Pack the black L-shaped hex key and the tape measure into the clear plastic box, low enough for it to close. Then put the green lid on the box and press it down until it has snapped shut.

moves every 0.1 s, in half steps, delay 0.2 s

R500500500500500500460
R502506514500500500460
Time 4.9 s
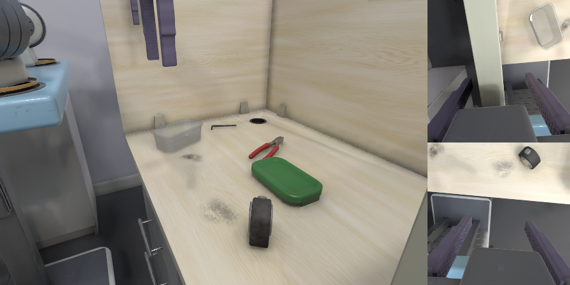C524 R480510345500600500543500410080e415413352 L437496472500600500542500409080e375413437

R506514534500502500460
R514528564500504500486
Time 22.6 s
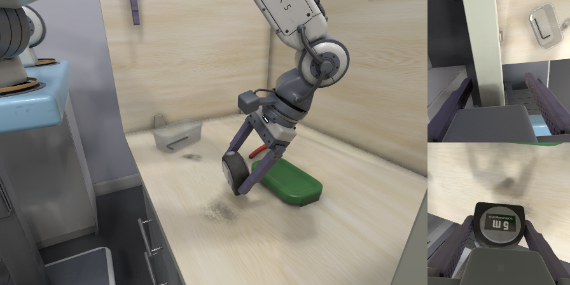C524 R506566361453586518538538416072e485457351 L437496472500600500542500409080e375413437

R464492578528460486500
R464492578528460486500
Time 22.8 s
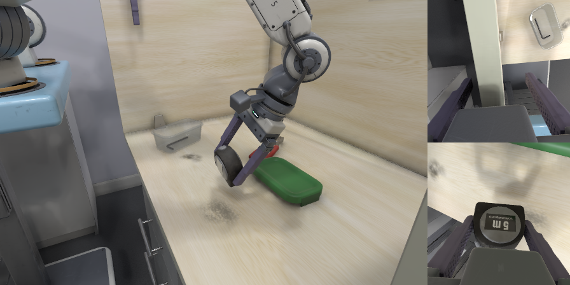C524 R503565367455587520549543424072e483454354 L437496472500600500542500409080e375413437

R464490578528460486500
R464490578530460486500
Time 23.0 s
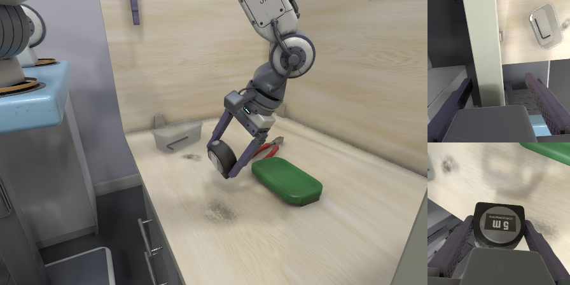C524 R500565373456587521559546433072e482451357 L437496472500600500542500409080e375413437

R464490580530460486500
R464490578530460484500
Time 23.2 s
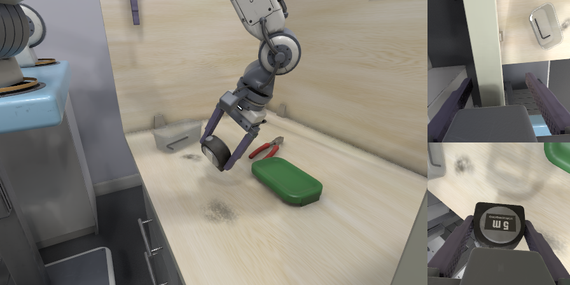C524 R496564381457587524569549447072e480450360 L437496472500600500542500409080e375413437

R464490578528460484500
R464490578528460484500
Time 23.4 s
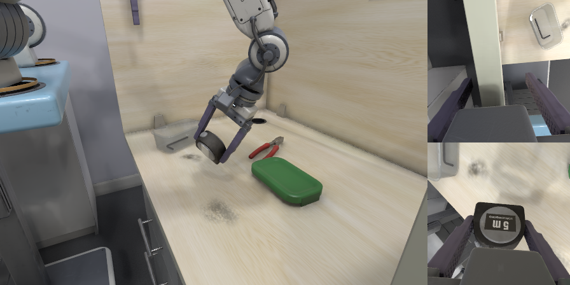C524 R494563386457587526575550457072e479448363 L437496472500600500542500409080e375413437

R464490580528460486500
R462490578528458486500
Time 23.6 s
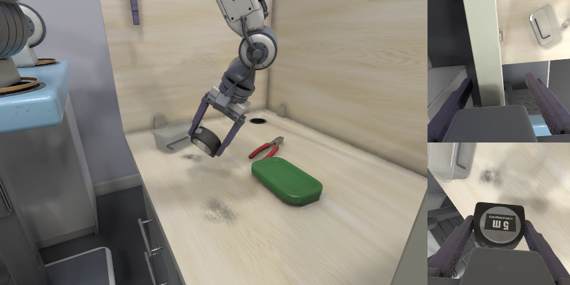C524 R491563392458586528581549469072e477446367 L437496472500600500542500409080e375413437

R462490578530458486500
R462490578530460484500
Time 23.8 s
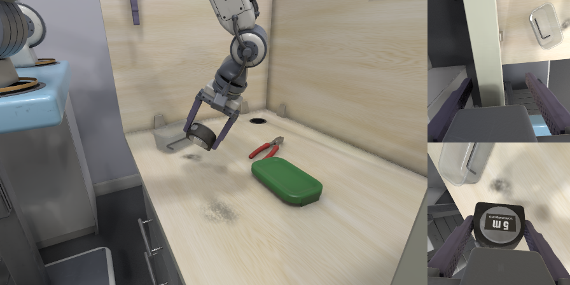C524 R488562398458586530586548483072e476446370 L437496472500600500542500409080e375413437

R462490578530460486500
R462488578528460486500
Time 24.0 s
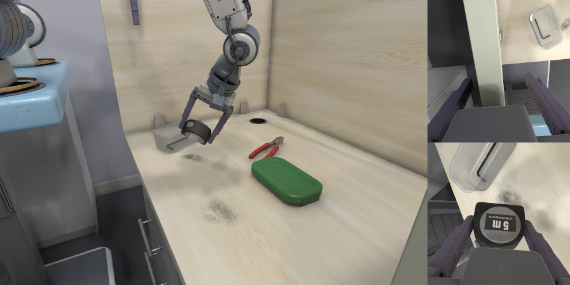C524 R485562405458585532589545497072e474445373 L437496472500600500542500409080e375413437

R464488578528460486500
R462490578528460484500
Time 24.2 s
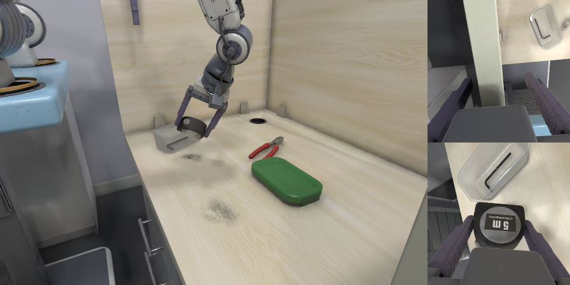C524 R481561413457584534590540514072e472445376 L437496472500600500542500409080e375413437

R462490578530460484500
R462490578530460486500
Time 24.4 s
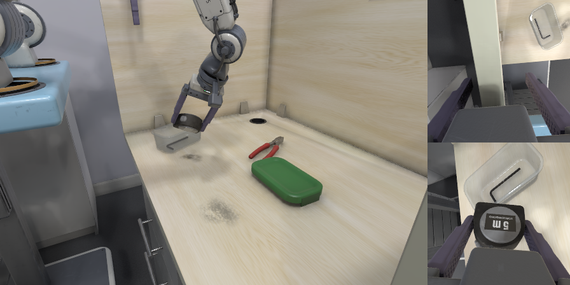C524 R478560419457583536590535527072e471444380 L437496472500600500542500409080e375413437

R464490576530460486500
R466494568528460486500
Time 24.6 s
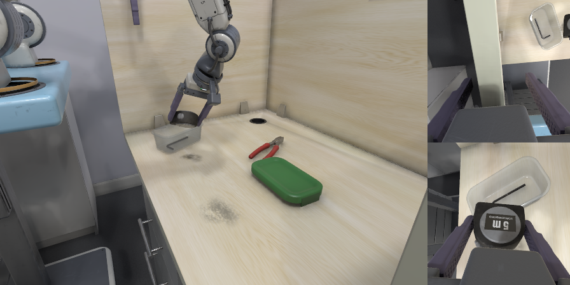C524 R475559424457582537588530537072e469444383 L437496472500600500542500409080e375413437

R472498558528460484500
R480506542528460484500
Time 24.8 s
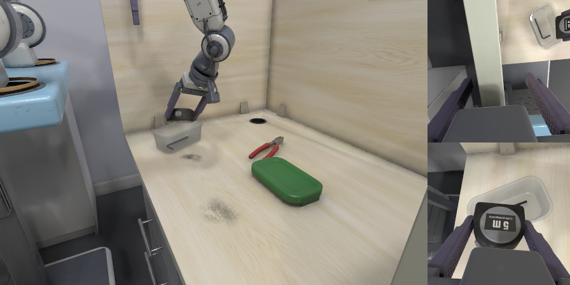C524 R472559430455580539584523549072e468445386 L437496472500600500542500409080e375413437

R486512526528462486500
R492514512524468488500
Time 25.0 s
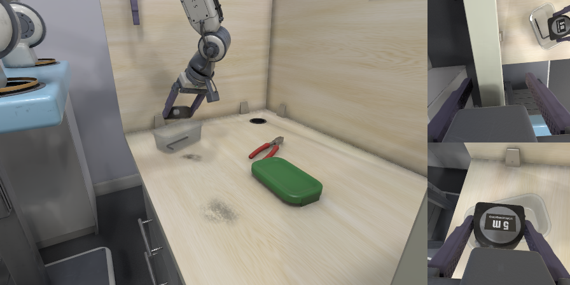C524 R470559434454579540579516559072e467446388 L437496472500600500542500409080e375413437

R496512506520474492500
R498506502512484494500
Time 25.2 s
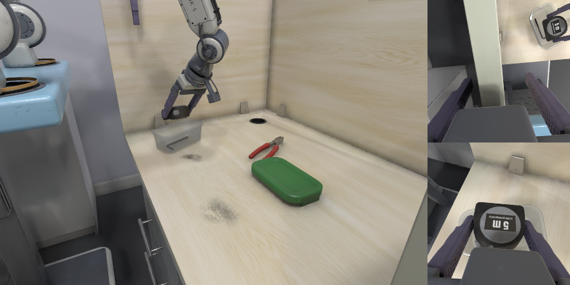C524 R469560436453578541573508568072e468448389 L437496472500600500542500409080e375413437

R500502500
hold
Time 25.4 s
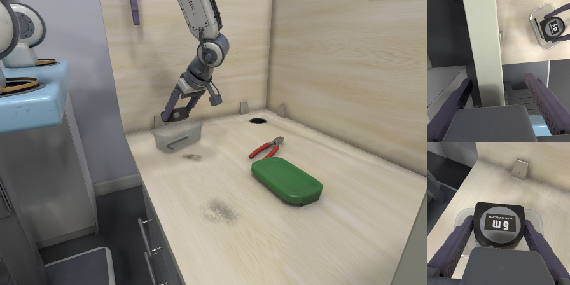C524 R469561437452577542568502574072e469449390 L437496472500600500542500409080e375413437

hold
hold
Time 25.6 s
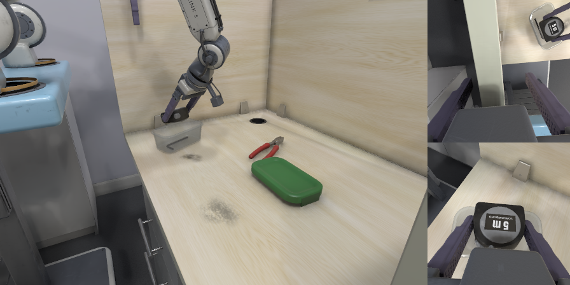C524 R469561437452577542566500575072e469449390 L437496472500600500542500409080e375413437

R500518500500504500507
R498540502500506500500
R498564502500506500500
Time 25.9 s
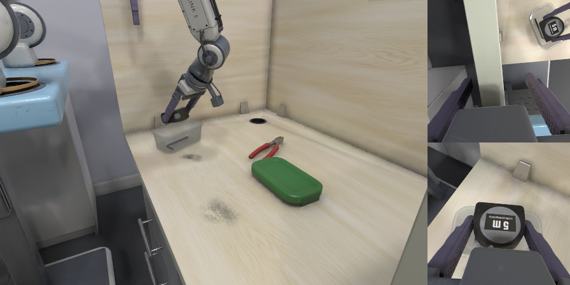C524 R469561437452577542566500575072e469449390 L437496472500600500542500409080e375413437

R498578502
R500572500
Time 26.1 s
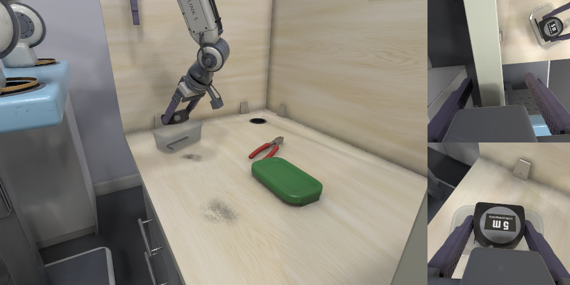C524 R468565437452577543568501574072e471452391 L437496472500600500542500409080e375413437

R500560500
R500544500
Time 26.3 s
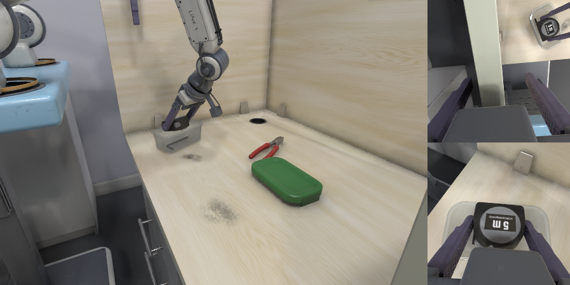C524 R468572437453577543568501573072e473457393 L437496472500600500542500409080e375413437

R500534500
hold
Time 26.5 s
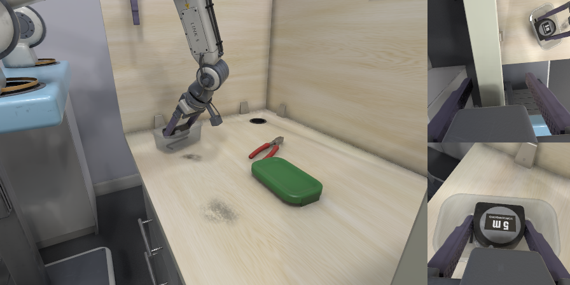C524 R468576437453577544568501573072e475461393 L437496472500600500542500409080e375413437

R500514498500500500510
hold
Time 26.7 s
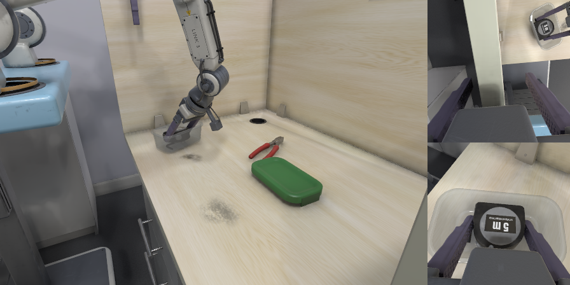C524 R468579437453576544568500573072e475462394 L437496472500600500542500409080e375413437

hold
hold
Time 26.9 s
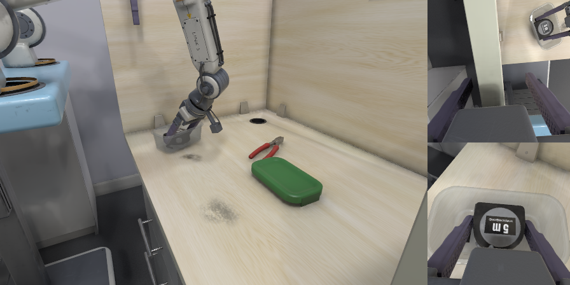C524 R468580437453576544568500573080e476463394 L437496472500600500542500409080e375413437

hold
hold
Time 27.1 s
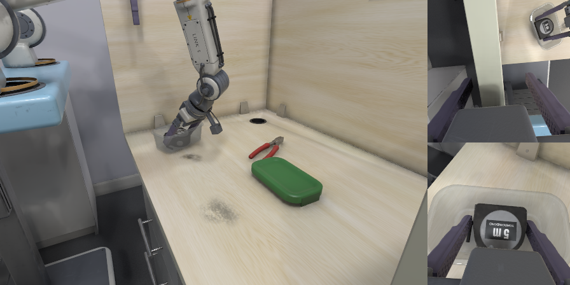C524 R468580437453576544568500573080e476463394 L437496472500600500542500409080e375413437

hold
hold
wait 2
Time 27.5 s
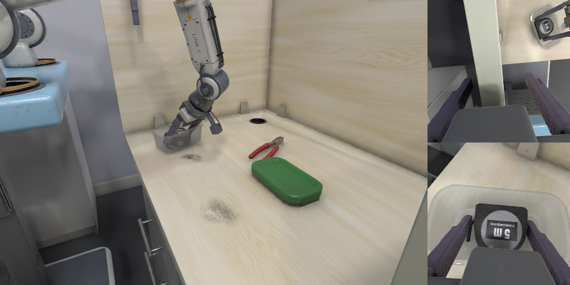C524 R468580437453576544568500573080e476463394 L437496472500600500542500409080e375413437

hold
hold
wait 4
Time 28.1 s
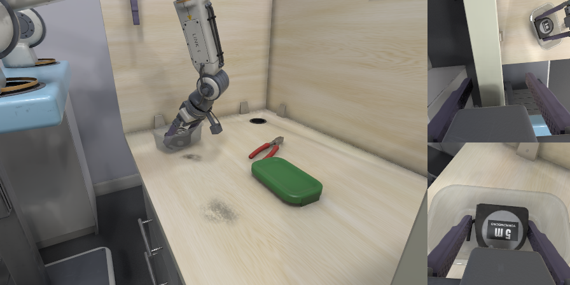C524 R468580437453576544568500573080e476463394 L437496472500600500542500409080e375413437

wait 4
R506476494
R514452486
R532422472498502498500
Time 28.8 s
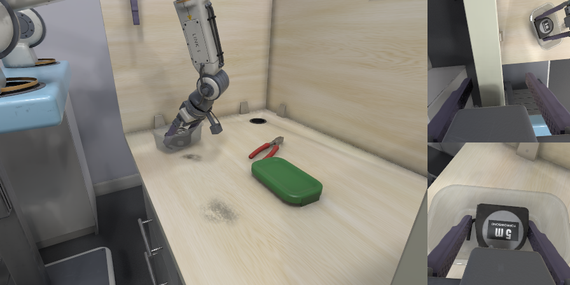C524 R468580437453576544568500573080e475463394 L437496472500600500542500409080e375413437

R548408458496502496460
R574418442492506494460
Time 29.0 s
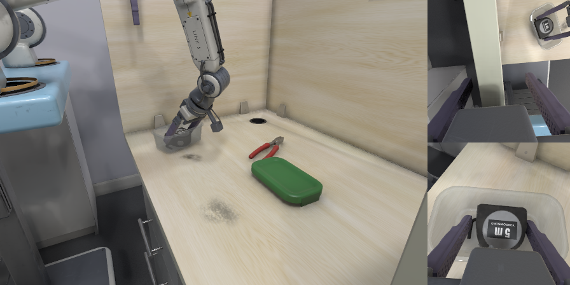C524 R470574435453577544569500573080e475458391 L437496472500600500542500409080e375413437

R596440429486508492465
R612466419482510490500
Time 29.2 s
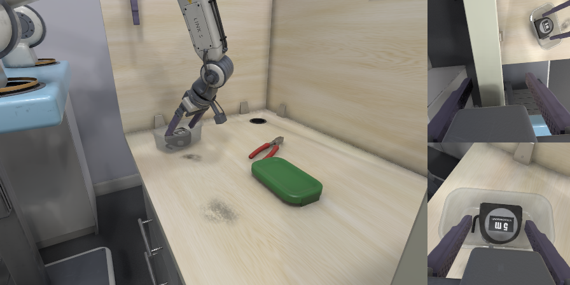C524 R474568432454578544569500572053e474452387 L437496472500600500542500409080e375413437

R621482415480510488500
R625492413480512486500
